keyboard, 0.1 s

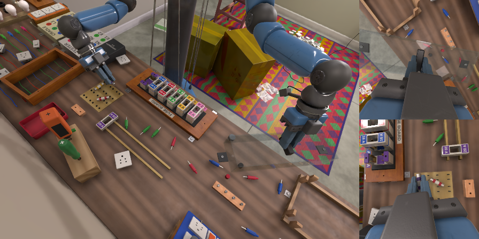R -232 593 545, 51 80 -32, -53 0 -85, 13. L 392 475 233, 4 94 -33, -99 0 -12, 18. Base. Camera 1529, 9 85 53, 99 -11 0

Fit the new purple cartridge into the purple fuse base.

R> d6 r9 w1 e2 x13 L> x18
